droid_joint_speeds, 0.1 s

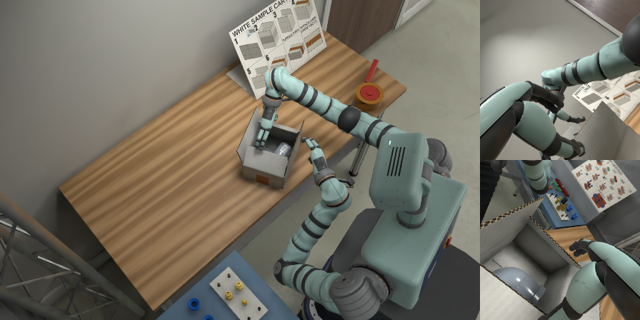R joints 76 28 -12 66 129 -137 -9, 597 -121 155, 0 0 -100, -18 98 0, 81, tips 13 -31 89, 18 110 90, 3 110 91. L joints 52 8 -51 131 6 -92 70, 435 -113 209, 65 -41 -64, -55 33 -77, 56, tips 12 -5 105, 18 -73 106, 4 -74 105. Torso joints 164. Base. Camera 162 575 1419, 31 -38 -87, -81 -58 -4

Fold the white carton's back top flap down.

[0.22, -0.20, 0.02, -0.48, -0.15, -0.02, -0.32, 0.00, 0.000, 0.000, 0.000, 0.000, 0.000, 0.000, 0.000, 0.000, 0.000, -0.21, -0.14, -0.34, -0.30, -0.84, 0.00, 0.27, 0.31, 0.000, 0.000, 0.000, 0.000, 0.000, 0.000, 0.000, 0.000, 0.000, 0.000, 0.000, 0.000, 0.00]
